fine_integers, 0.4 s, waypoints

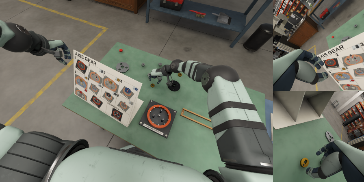R 584 -4 62, 0 0 -100, 23 97 0, 27, tips 13 12 105, 13 66 105, 5 36 63, -8 34 55. L 420 382 337, 0 0 -100, -99 -17 0, 18, tips 12 -23 105, 20 -54 105, 5 -54 105, -8 -34 55. Base. Head 12 60. Camera 121 16 716, 49 10 -87, 21 -98 0
58403,-391,6229,-3671,-31160,-10,2666,1255,1193,10461,1295,6603,10543,509,3634,6256,-831,3382,5501,41989,38246,33726,-24033,20226,-14,1810,1216,-2350,10483,2009,-5421,10521,509,-5418,10476,-819,-3394,5520,0,0,0,2086,10477

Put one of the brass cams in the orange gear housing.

59272,-163,5221,-3543,-31247,-39,2449,1255,1293,10461,1295,6488,10547,509,3734,6256,-832,3374,5500,41913,38236,33752,-24030,20221,-20,1827,1222,-2333,10486,2010,-5471,10526,507,-5423,10474,-818,-3417,5498,22,19,0,2069,10476
